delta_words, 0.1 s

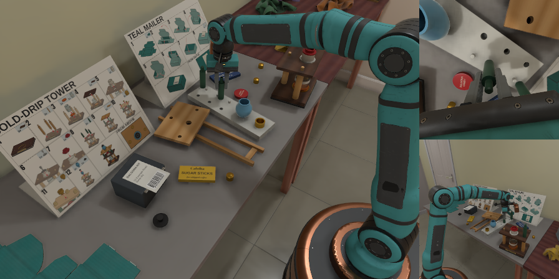R 44 738 998, -1 100 -1, -100 -1 -6, 23. Camera 821, 0 72 70, 100 0 0

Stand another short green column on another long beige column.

R right 1 up 18 close 23
